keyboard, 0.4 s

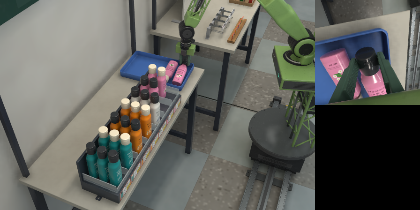R 168 1319 1844, 1 100 1, 94 -1 -34, 39. Base. Camera 1374, 0 67 74, 100 0 0

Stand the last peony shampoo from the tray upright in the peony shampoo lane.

> d1 r45 w1 i17 l6 x9
